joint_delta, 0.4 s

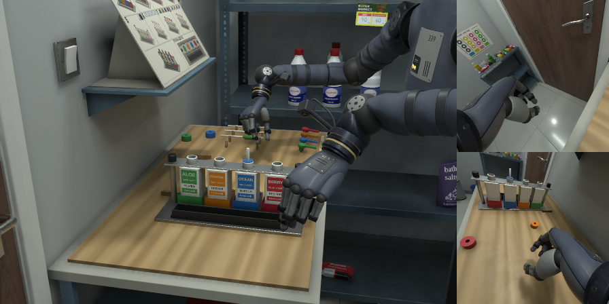R joints 14 54 -14 89 94 -72 -32, 468 -333 97, -24 29 -92, 76 65 1, 17, tips 15 24 124, 15 70 126, 6 43 74, -10 40 66, -22 39 59. L joints 78 81 -94 124 32 -72 106, 499 410 203, 24 -5 -97, -69 -71 -14, 0, tips 15 -37 124, 17 -57 126, 6 -44 74, -10 -40 66, -21 -39 60. Torso joints 779. Base. Camera 628 1144 610, -3 -94 -35, -100 4 -1

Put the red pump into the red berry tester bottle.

R502550539424506475281501t500500500i499500500m500500500r500500500l500500500 L500500500501500499500501t500500500i500500500m500500500l501500500 B500500500
